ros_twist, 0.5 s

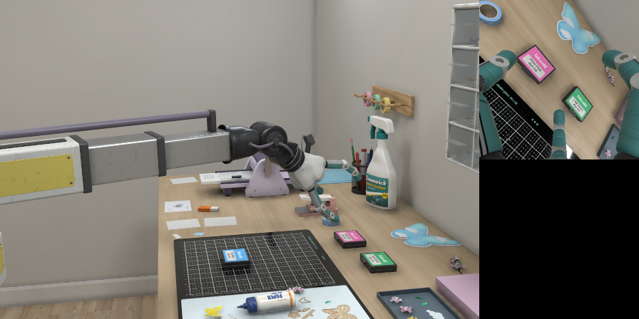R 355 -830 143, 27 -72 -64, -91 -41 6, 112, tips 0 -64 147, 55 32 147, -55 32 147. Camera -968 -439 548, 97 -12 -22, -13 -99 -3

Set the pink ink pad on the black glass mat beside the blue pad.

twist: {linear: {x: 0.029, y: -0.049, z: -0.087}, angular: {x: 0.47, y: 0.25, z: 0.00}}
gripper: {position: 0.112}
thumb: {thumb_x: 0.000, thumb_y: 0.000, thumb_z: 0.000}
index: {index_x: 0.000, index_y: 0.000, index_z: 0.000}
middle: {middle_x: 0.000, middle_y: 0.000, middle_z: 0.000}
